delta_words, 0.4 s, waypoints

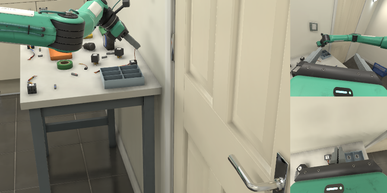R -43 594 1708, 68 72 14, 21 -1 -98, 2. L -533 366 1778, 82 7 -57, -57 -2 -82, 110. Camera 714, -1 43 90, 100 2 0

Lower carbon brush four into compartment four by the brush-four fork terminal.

R left 9 down 42 near 3 tipaway 0 open 1 L right 0 tipaway 0
